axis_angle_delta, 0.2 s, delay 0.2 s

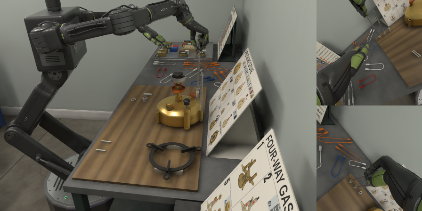R 677 -19 232, 0 0 -100, 99 15 0, 0, tips 15 38 124, 24 51 126, 6 55 125, -10 41 58, -22 41 53. L 440 141 185, -4 1 -100, -98 20 4, 30, tips 55 -104 74, 27 -144 97, 5 -153 102, -18 -145 97, -40 -123 85. Base. Camera 492 -1297 601, -2 89 -46, 100 -1 -5

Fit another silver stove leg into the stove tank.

right position: -4.8 -1.2 4.6; rotation: -0.81 -0.58 0.03 0.5; gripper: 0.0; thumb: 0.1 0.9 -0.3; index: -0.1 -0.3 -0.1; middle: -0.1 -0.5 -0.2; ring: 0.0 0.1 -0.2; little: 0.0 0.1 -0.1
left position: 0.0 0.0 0.0; gripper: 3.0; thumb: 0.0 0.0 0.0; index: 0.0 0.1 0.0; middle: 0.0 0.1 0.1; little: 0.0 0.0 0.0
base: 0.0 0.0 0.0
